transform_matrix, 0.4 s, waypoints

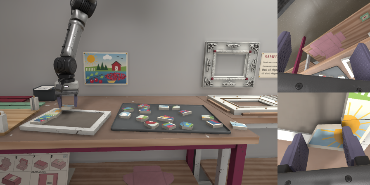R 187 -497 55, 0 0 -100, 88 -48 0, 55. L 525 -64 276, 0 0 -100, 0 -100 0, 94. Base. Camera 530 309 292, -68 -70 -21, -71 70 1
right matrix: 0.479 0.878 0.002 0.187 0.878 -0.479 0.000 -0.497 0.001 0.002 -1.000 0.055; gripper: 0.055
left matrix: 1.000 0.000 0.000 0.525 0.000 -1.000 0.000 -0.064 0.000 0.000 -1.000 0.276; gripper: 0.094
base: 0.000 0.000 0.000

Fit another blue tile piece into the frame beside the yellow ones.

right matrix: 0.510 0.860 0.004 0.186 0.860 -0.510 0.001 -0.497 0.002 0.003 -1.000 0.051; gripper: 0.053
